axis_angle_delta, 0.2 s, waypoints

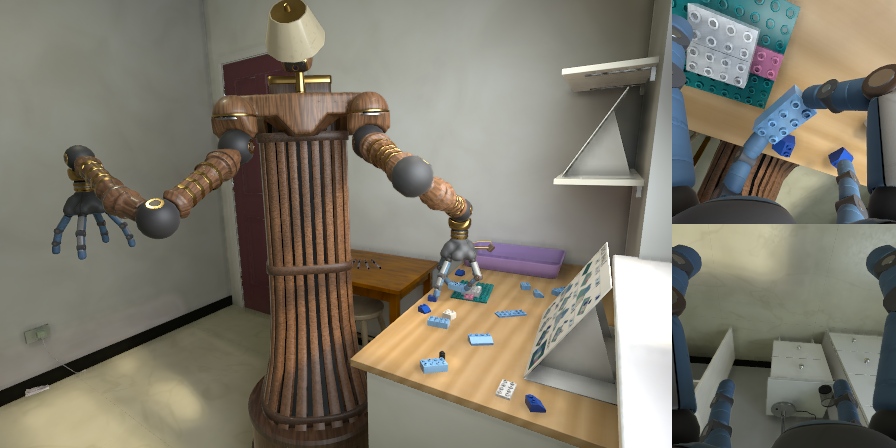R 230 -701 286, 0 0 -100, 98 17 0, 195, tips 0 -110 179, 109 0 179, 0 109 179, -109 0 179. L 232 533 60, 0 0 -100, 86 50 0, 57, tips 0 38 170, 116 0 177, 0 -39 171, -118 0 177. Base. Camera 1487 -11 566, -98 8 -20, 9 100 -4

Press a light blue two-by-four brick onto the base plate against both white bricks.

right position: 0.0 0.0 0.0; rotation: -0.97 0.24 -0.10 0.1
left position: -4.0 4.6 -0.1; rotation: 0.00 0.00 1.00 11.0; gripper: 4.2; thumb: 0.0 -1.8 -0.9; index: 0.0 0.0 0.0; middle: 0.0 2.8 -1.6; ring: 0.0 0.0 0.0
base: 0.0 0.0 0.0
